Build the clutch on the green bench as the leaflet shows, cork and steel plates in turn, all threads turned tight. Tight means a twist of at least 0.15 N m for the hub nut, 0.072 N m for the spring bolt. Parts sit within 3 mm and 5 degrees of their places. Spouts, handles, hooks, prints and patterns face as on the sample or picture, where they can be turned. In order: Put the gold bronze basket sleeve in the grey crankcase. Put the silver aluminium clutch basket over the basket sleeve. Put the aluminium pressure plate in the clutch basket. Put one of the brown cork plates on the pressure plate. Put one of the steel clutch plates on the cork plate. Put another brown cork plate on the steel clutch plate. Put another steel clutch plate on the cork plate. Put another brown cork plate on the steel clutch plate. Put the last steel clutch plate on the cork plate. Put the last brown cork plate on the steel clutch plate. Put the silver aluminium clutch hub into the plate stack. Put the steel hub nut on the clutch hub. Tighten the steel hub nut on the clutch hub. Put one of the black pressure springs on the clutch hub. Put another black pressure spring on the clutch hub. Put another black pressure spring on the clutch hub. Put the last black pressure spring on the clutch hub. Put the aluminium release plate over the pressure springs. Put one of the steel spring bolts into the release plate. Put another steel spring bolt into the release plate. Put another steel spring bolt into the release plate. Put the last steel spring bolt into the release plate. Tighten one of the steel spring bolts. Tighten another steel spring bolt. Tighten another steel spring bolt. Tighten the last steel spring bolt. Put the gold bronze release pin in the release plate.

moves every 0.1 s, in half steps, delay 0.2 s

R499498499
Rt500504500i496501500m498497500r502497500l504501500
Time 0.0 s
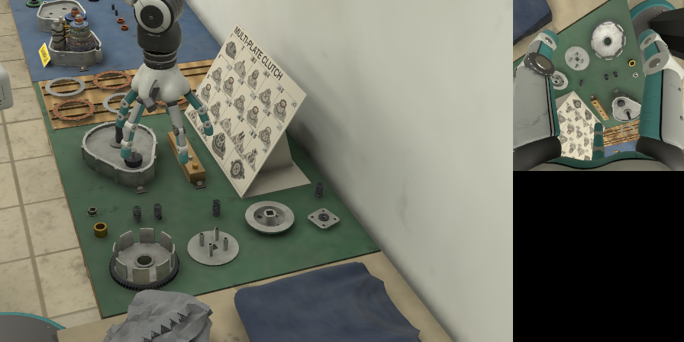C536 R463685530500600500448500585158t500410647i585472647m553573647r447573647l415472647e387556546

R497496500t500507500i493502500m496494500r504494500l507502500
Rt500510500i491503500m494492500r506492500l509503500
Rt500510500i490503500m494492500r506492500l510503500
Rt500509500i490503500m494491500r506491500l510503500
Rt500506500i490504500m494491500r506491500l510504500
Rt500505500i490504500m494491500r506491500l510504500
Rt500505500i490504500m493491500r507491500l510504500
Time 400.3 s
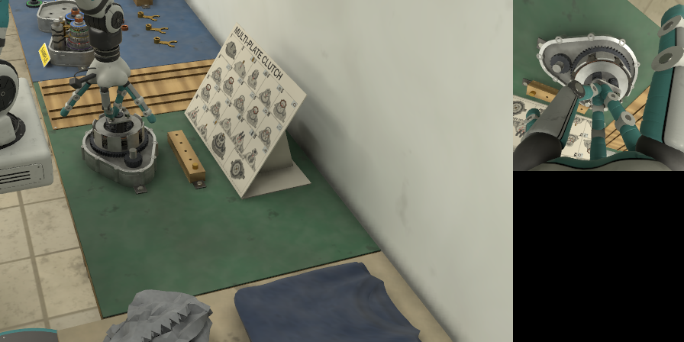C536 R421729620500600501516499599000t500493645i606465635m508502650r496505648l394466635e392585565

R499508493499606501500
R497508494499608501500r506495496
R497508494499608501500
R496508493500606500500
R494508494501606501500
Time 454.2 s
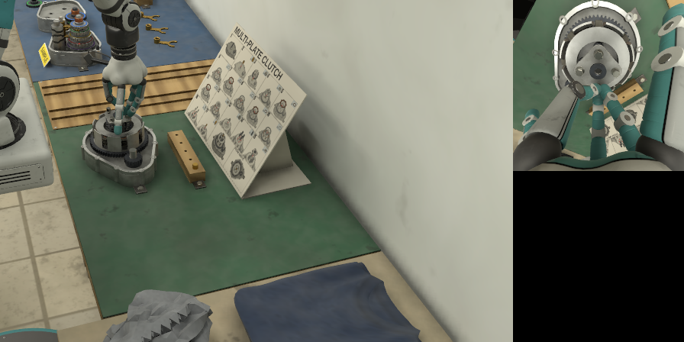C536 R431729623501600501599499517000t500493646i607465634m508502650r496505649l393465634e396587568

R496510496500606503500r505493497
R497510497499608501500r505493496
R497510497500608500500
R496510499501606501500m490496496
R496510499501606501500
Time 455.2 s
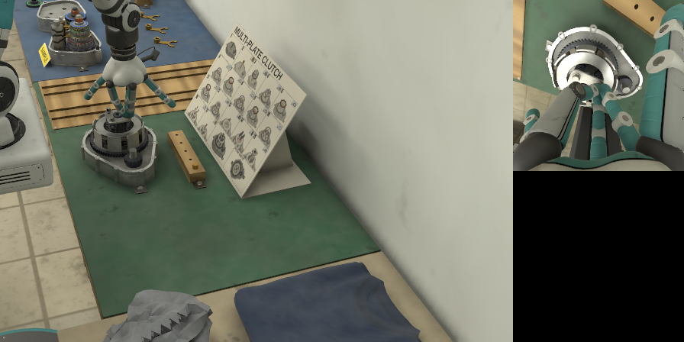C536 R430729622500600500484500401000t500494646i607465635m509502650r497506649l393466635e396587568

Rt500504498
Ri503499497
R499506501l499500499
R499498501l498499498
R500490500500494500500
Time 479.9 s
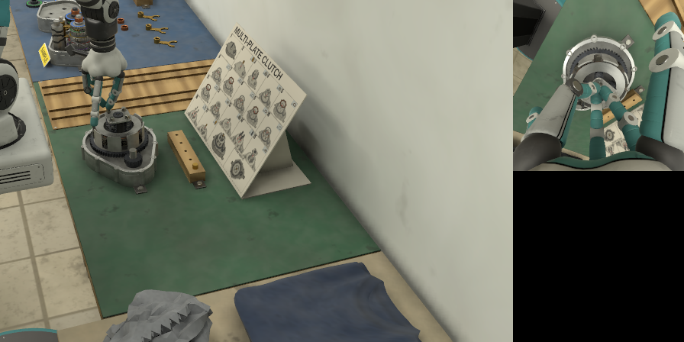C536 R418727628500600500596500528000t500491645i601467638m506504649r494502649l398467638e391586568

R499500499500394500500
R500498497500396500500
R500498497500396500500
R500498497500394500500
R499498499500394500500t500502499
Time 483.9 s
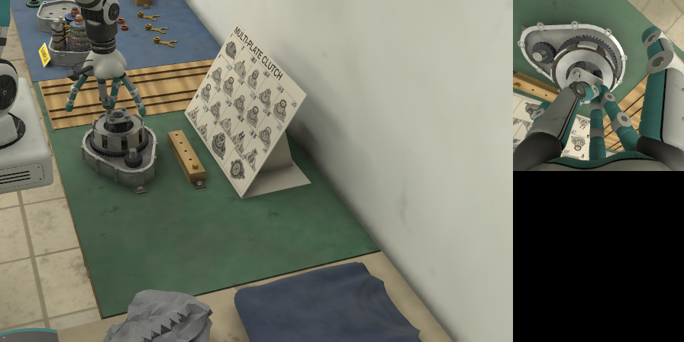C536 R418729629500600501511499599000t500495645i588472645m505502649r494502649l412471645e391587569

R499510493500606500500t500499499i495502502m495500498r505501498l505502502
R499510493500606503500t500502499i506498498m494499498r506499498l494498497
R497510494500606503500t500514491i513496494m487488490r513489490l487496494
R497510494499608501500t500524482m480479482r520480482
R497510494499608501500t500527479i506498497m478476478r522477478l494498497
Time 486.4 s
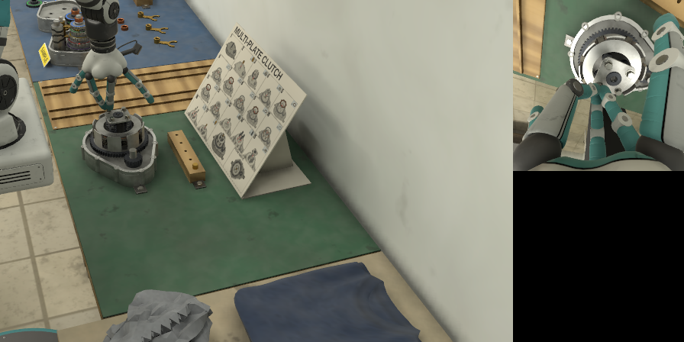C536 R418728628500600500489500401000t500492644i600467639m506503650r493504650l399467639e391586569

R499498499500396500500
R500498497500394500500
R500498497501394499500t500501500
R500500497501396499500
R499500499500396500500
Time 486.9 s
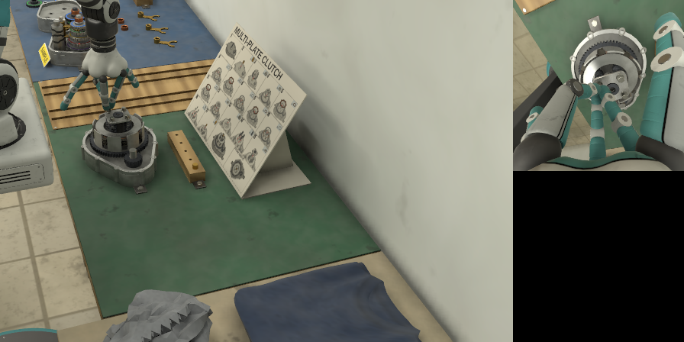C536 R418727628500600500571500430000t500492644i601467638m506503650r493504650l399467638e391586568

R499498499500394500500t500502499
R500498497500394500500
R500498497500394500500
R500500497500394500500
R499500499500396500500
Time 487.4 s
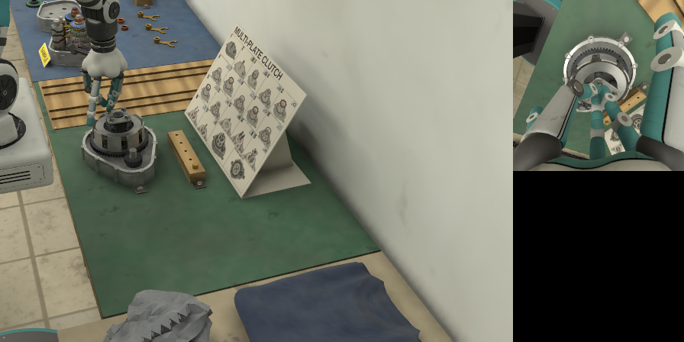C536 R418727628500600500598500519000t500493645i601467638m506503650r493504650l399467638e391586568

R500498497500396497500
R500498497501394499500
R499498499500394500500
R499498499500396500500
R500498497499394499500
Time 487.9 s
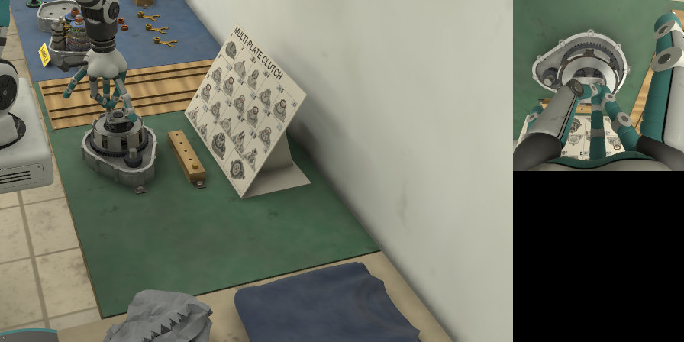C536 R418728628500600501539499592000t500493645i601467638m506503650r493504650l399467638e391586568

R500500497499394499500
R499500499500396500500
R499498499500396500500
R500498497500394500500
R500498497500394500500
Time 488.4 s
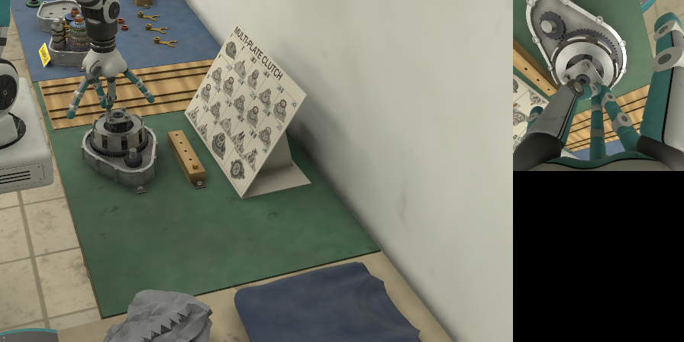C536 R418728628500600500446500584000t500493645i601467638m506503650r493504650l399467638e391586569

R500498497500396500500
R500498497501396499500
R500498497501394499500
R499498499500394500500t500502500
R499498499500394500500
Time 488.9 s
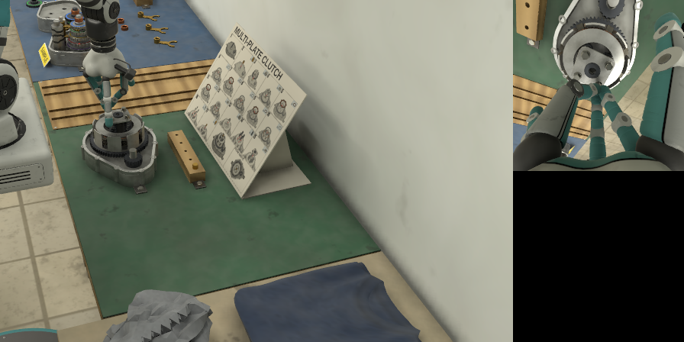C536 R418728628500600500400500502000t500493645i601467638m506503650r493504650l399467638e391586568

R500500497500400500500
R500500497500414500500
R500498497500438500500
R500498497501470499500t500501499
hold
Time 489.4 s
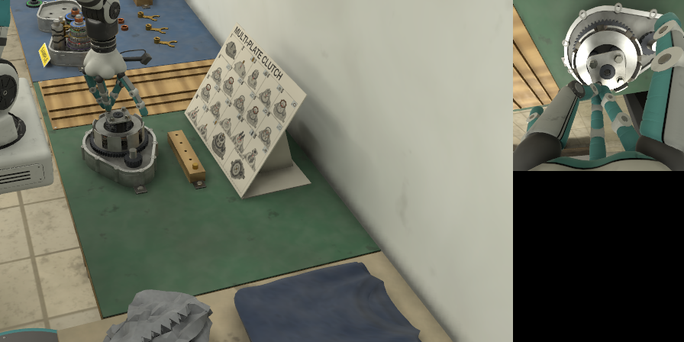C536 R418728628500600500435500424000t500493645i601467638m506503650r493505650l399467638e391586569

R497498497500500500500
hold
hold
R500508497
R500518497500506500500
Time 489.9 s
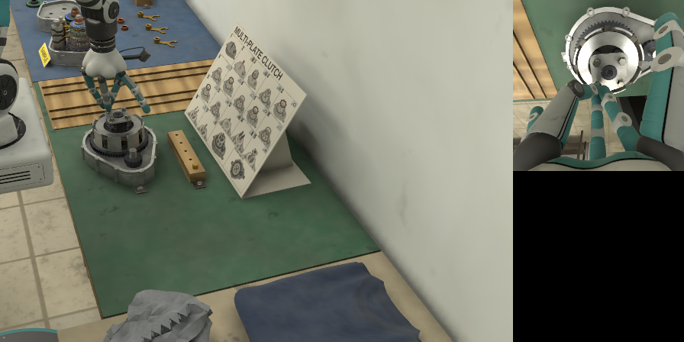C536 R418728628500600500441500419000t500493645i601467638m506503650r493505650l399467638e391586568

R500514497500530500500
R500510500500558500500m496500499
R500510500500582500500
R501510499501598501500
R501510499501606501500m496501499
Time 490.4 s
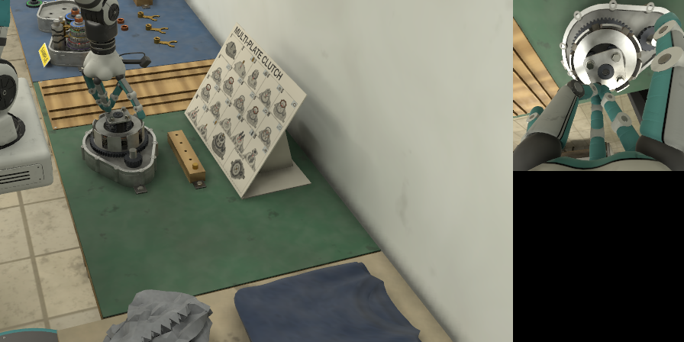C536 R417729628500600500420500440000t500493645i601467638m506502650r493504650l399467638e391587570

R501510499500608500500
R501510499500606500500t500501499
R503510497500606500500
R501510496500608500500
R501510496500608500500m497502500
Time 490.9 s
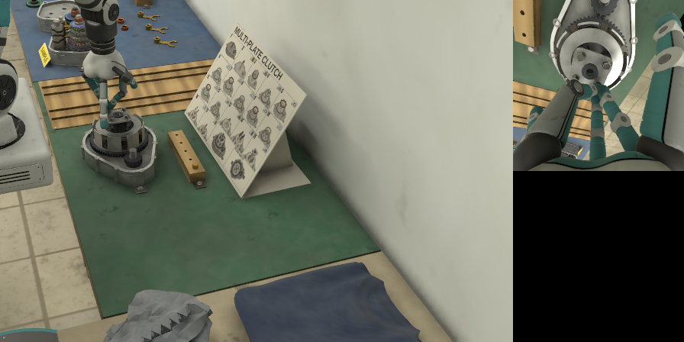C536 R417729628500600501405500531000t500492645i601467638m506502649r493504650l399467638e391587570

R501510496500606500500t500501499
R501510496500606500500m497503500
R500510494499606501500
R501510493500608503500
R501510493500608500500t500501499
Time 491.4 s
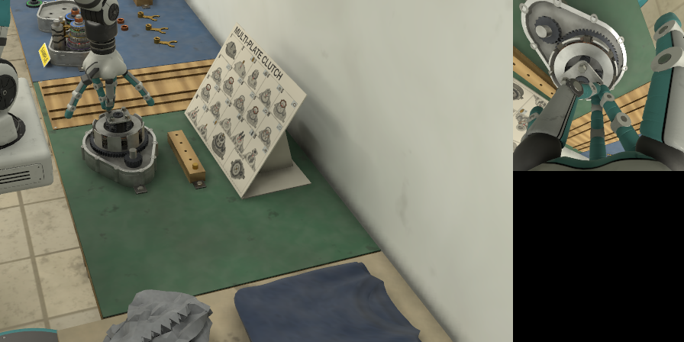C536 R418729628501600501472499596000t500491645i601467638m506502649r493504650l399467638e391587570

R499510493500606500500
R497510494499606501500m497504499
R499510493499608501500
R499510493499608501500
R496510493500606503500
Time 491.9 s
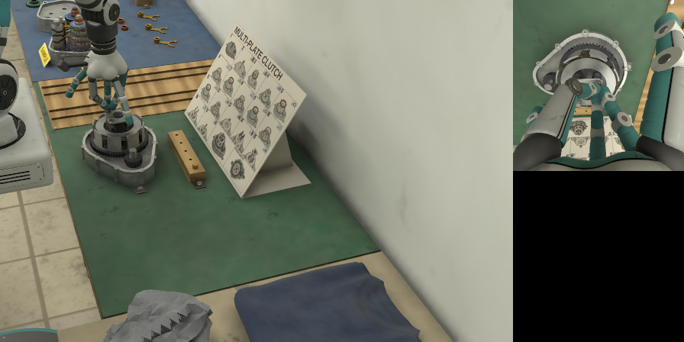C536 R418729629501600501556499583000t500491645i601467638m506502650r493504650l399467638e391587570

R496508493500606503500
R496508496499606501500t500503498i503499498m495499498r504496497l498499498
R496508496499606501500t500503499i504499497l496499498
R496508496500608500500t500503499i504499497l496498497
R497508497501608501500t500500501i501500499m497501500r502498499l499500499
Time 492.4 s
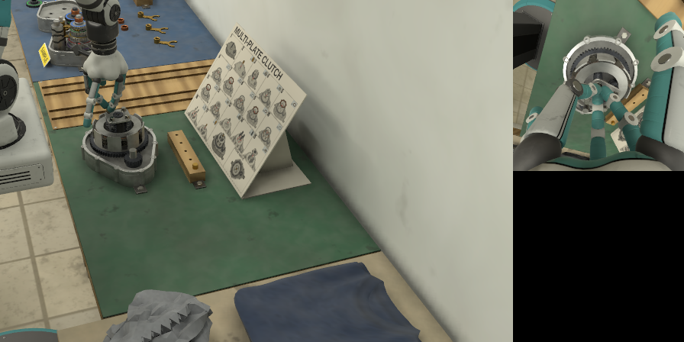C536 R418729628500600500599500490000t500493643i602467638m507505649r494505650l398467638e391587570

R496508499501606501500i499500501l499499499
R497508497501606501500i498500502
R497508497501606501500t500503499m495498498r504495497
R499508499501606501500i501500500l496499496
R499508499500598500500i501500499m495499498r503496497
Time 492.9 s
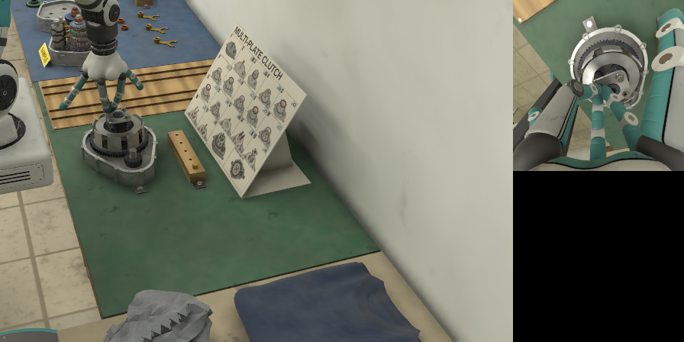C536 R418729628500600500547500412000t500493644i604466637m507505650r494506650l396466637e391587570

R499508499500584500500m495498500r504496498l498500498
R499508499501554501500t500503499i502499498m494496498r505495497l496499497
R499508499501524501500i502499499m493495497r505494497
R500508500t500503499r505494497
Rm491495496l497499497
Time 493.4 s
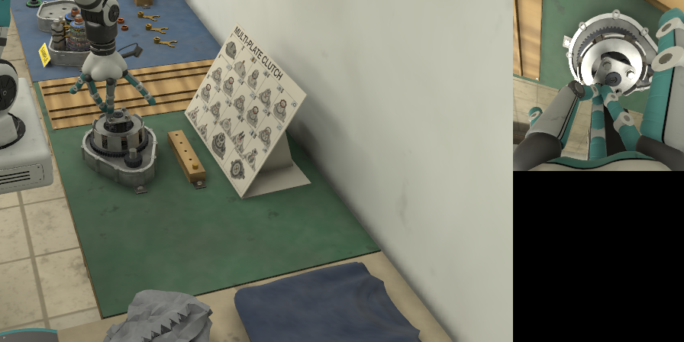C536 R418729628500600500479500402000t500495644i605466636m508505651r495505650l395466637e391587570

Ri502500498r506494497
R499502501i503499497r506494496
R500492500500498500500t500504499i503499498m491495496
R500490500500478500500i499500500
R500494500500450500500t500505498m492494496r506493496
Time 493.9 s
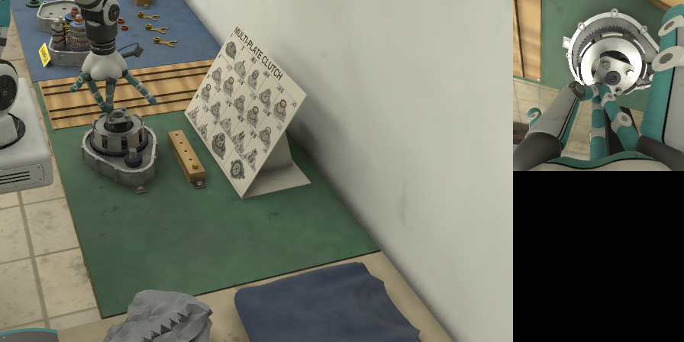C536 R418729628500600500478500402000t500494645i608465634m507503650r495504650l395466636e391587569

R500498497500424500500t500506497i497501502m491493495r507492495
R500498497500406500500t500506496m490492494r508491494l496499497
R500498497500398500500t500507496i499501502m489491494r509490494l497499497
R500498497501396499500t500508495i498501502m489490493r510490493
R500498497500394500500t500501500i494502504m493497497r505496497l503501502
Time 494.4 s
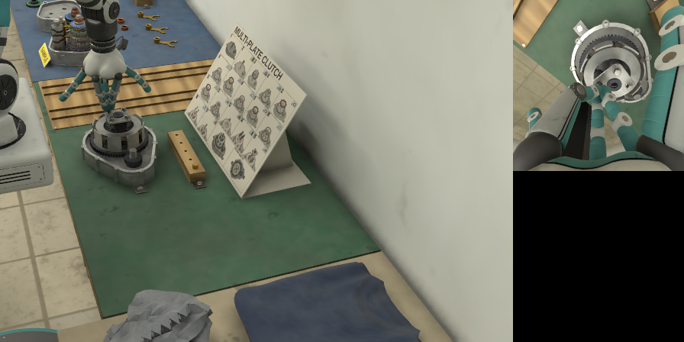C536 R418728628500600500539500408000t500495645i606466635m507503650r494505650l394466636e391586569

R500498497500394500500t500501499i497501502l506502504
R499500499500394500500i497501502m493498497
R499500499500396500500t500502498
R500498497500396500500
R500498497500394500500t500502499r505498498
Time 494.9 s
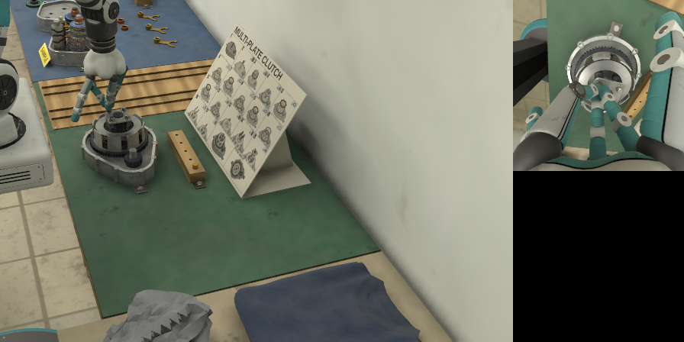C536 R418728628500600500598500480000t500493646i602467638m507502650r495503650l398467638e391586569

R500498497500394500500i500500499m494499498
R499500499500396500500
R499498499500396500500t500502498r504498498l499500500
R500498497500394500500i501499500m494500498
R500498497500394500500
